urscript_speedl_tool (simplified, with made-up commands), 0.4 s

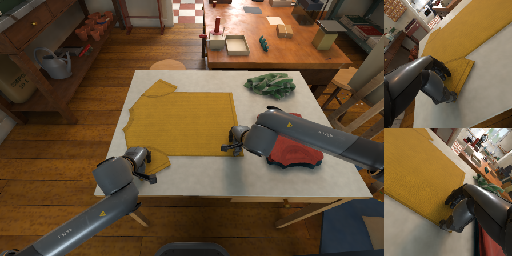R 165 597 364, 0 100 0, 1 0 100, 44, tips 17 16 123, 26 77 125, 6 77 124, -15 78 121. L -170 597 273, 0 100 0, -1 0 -100, 44, tips 17 -17 124, 26 -77 125, 6 -78 124, -15 -78 121. Base. Head 0 52. Camera 1354, 0 80 60, 100 0 0

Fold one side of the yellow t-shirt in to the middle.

right: speedl(in_tool([0.000, 0.000, 0.002, 0.00, 0.00, 0.00]), a=5)
right: rq_move(151)
right: set_thumb([0.000, 0.013, 0.000])
right: set_index([0.000, -0.009, -0.001])
right: set_middle([0.000, -0.012, -0.001])
right: set_ring([0.001, -0.012, 0.000])
left: speedl(in_tool([0.001, 0.000, 0.006, 0.00, 0.00, 0.00]), a=5)
left: rq_move(153)
left: set_thumb([-0.001, -0.012, -0.001])
left: set_index([0.000, 0.012, -0.001])
left: set_middle([0.000, 0.011, -0.001])
left: set_ring([0.001, 0.012, 0.000])
set_base([0.000, 0.000, 0.000])
set_head([0.00, 0.00])
